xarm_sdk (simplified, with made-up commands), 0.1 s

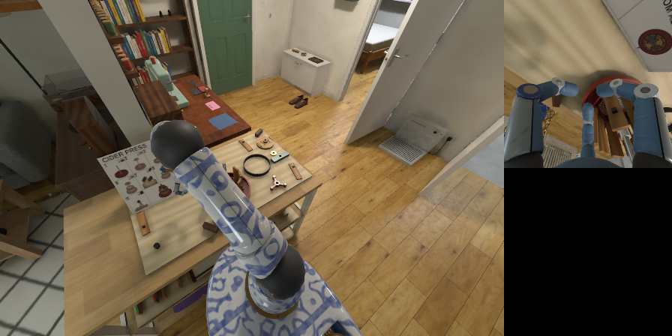R 562 71 152, -1 0 -100, 28 -96 0, 30, tips 0 -24 133, 19 11 133, -19 11 133. Base. Camera 5 108 855, 55 -36 -75, -55 -83 0
arm.set_servo_cartesian([562.2, 71.0, 152.0, -179.8, 0.4, 16.1])
arm.set_gripper_position(178)
arm.move_thumb(0.0, -24.1, 133.0)
arm.move_index(19.2, 11.2, 132.9)
arm.move_middle(-19.2, 11.1, 132.8)
base.move(0.0, 0.0, 0.0)

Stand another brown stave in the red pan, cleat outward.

arm.set_servo_cartesian([566.6, 122.2, 133.9, -179.5, -0.1, 31.6])
arm.set_gripper_position(142)
arm.move_thumb(0.0, -22.4, 131.8)
arm.move_index(16.9, 9.9, 131.3)
arm.move_middle(-16.9, 9.7, 131.3)
